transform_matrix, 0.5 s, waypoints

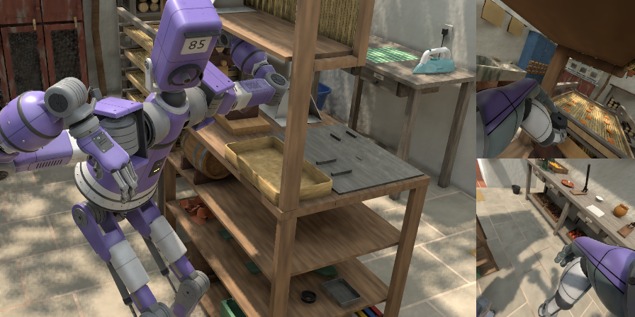R 239 -367 258, -18 18 -97, 98 5 -17, 80, tips 15 -1 124, 21 95 125, 4 94 125, -12 95 122. L -279 706 301, -45 77 -46, 89 40 -21, 18, tips 15 -24 124, 15 -71 125, 7 -43 74, -10 -41 66. Base. Camera 1037 -1126 864, -48 76 -44, 83 55 5
right matrix: -0.019 0.983 -0.180 0.239 0.982 0.052 0.183 -0.367 0.189 -0.173 -0.966 0.258; gripper: 0.080; thumb: 0.015 -0.001 0.124; index: 0.021 0.095 0.125; middle: 0.004 0.094 0.125; ring: -0.012 0.095 0.122
left matrix: -0.021 0.894 -0.448 -0.279 0.503 0.396 0.768 0.706 0.864 -0.209 -0.457 0.301; gripper: 0.018; thumb: 0.015 -0.024 0.124; index: 0.015 -0.071 0.125; middle: 0.007 -0.043 0.074; ring: -0.010 -0.041 0.066
base: 0.000 0.000 0.000

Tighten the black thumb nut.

right matrix: -0.018 0.983 -0.182 0.239 0.982 0.052 0.183 -0.367 0.189 -0.175 -0.966 0.258; thumb: 0.015 -0.001 0.125; index: 0.021 0.095 0.126
left matrix: 0.105 0.969 -0.222 -0.282 0.491 0.143 0.859 0.706 0.865 -0.199 -0.461 0.300; gripper: 0.000; thumb: 0.017 -0.050 0.116; index: 0.019 -0.046 0.118; middle: 0.007 -0.043 0.069; ring: -0.010 -0.041 0.060
